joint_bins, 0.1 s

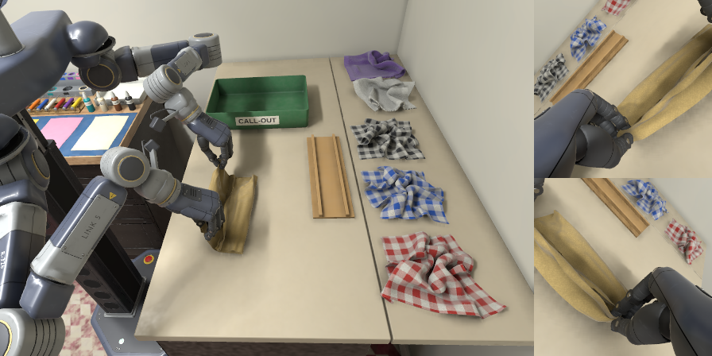R joints 63 71 -74 127 59 -89 43, 410 -188 62, -6 -1 -100, 98 21 -6, 0, tips 15 40 125, 22 51 126, 5 53 126, -13 47 122, -27 49 110. L joints 23 86 -81 117 57 -93 78, 406 15 69, -6 1 -100, -98 21 6, 0, tips 19 -49 121, 21 -61 127, 5 -47 121, -12 -49 122, -28 -52 109. Torso joints 561. Base. Camera 602 -637 641, -7 71 -70, 100 4 -7

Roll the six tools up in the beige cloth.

127 129 129 126 128 128 127 0 128 128 128 128 128 128 128 128 128 128 128 128 128 128 128 129 128 130 124 131 129 124 0 128 128 128 128 128 128 128 128 128 128 128 128 128 128 128 128 128 128 128
